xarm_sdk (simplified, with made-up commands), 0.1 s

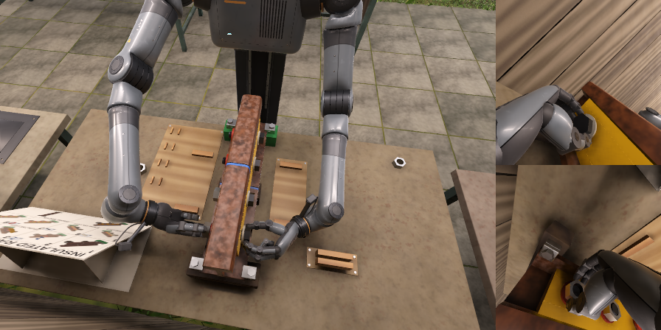R 661 -64 112, 0 100 0, -19 0 -98, 35, tips 17 19 123, 26 71 125, 6 70 125, -14 43 56. L 661 65 112, 0 -100 -1, -99 0 -17, 35, tips 18 -18 124, 26 -70 125, 6 -70 125, -14 -43 56. Base. Camera 840 87 795, -51 -8 -86, -15 99 0
right.set_servo_cartesian([660.6, -63.6, 111.7, -89.9, 10.8, -0.2])
right.set_gripper_position(307)
right.move_thumb(17.0, 19.4, 123.4)
right.move_index(25.7, 70.8, 124.6)
right.move_middle(5.6, 70.5, 124.8)
right.move_ring(-13.6, 43.0, 56.1)
left.set_servo_cartesian([660.8, 64.8, 111.7, -93.2, -80.4, -176.8])
left.set_gripper_position(310)
left.move_thumb(18.2, -18.2, 123.6)
left.move_index(25.6, -69.7, 124.6)
left.move_middle(5.6, -69.6, 125.3)
left.move_ring(-13.6, -43.1, 56.5)
base.move(0.0, 0.0, 0.0)

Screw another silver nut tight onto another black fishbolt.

right.set_servo_cartesian([659.5, -68.5, 112.5, -90.0, -6.7, -0.2])
right.set_gripper_position(382)
right.move_thumb(17.0, 13.4, 123.4)
right.move_index(26.7, 77.8, 124.6)
right.move_middle(5.6, 77.4, 124.8)
right.move_ring(-13.6, 42.0, 59.1)
left.set_servo_cartesian([659.8, 67.5, 113.6, -267.6, -81.2, -2.4])
left.set_gripper_position(390)
left.move_thumb(18.2, -12.2, 123.6)
left.move_index(26.6, -76.7, 124.6)
left.move_middle(5.6, -77.6, 125.3)
left.move_ring(-13.6, -42.1, 58.5)
base.move(0.1, 0.0, 0.0)
